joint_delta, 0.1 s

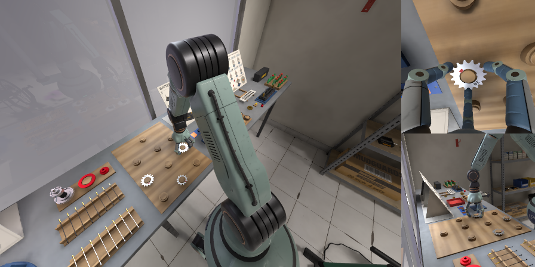R joints 20 29 114 5 30 -71, 405 -155 21, 0 0 -100, 68 73 0, 66, tips 0 -40 147, 36 21 147, -36 21 146. Torso joints 280. Base. Camera 22 149 673, 42 -52 -74, -77 -63 0

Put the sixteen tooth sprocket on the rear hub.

R500498500500503500485t500503499i496498499m504497499 B500500500
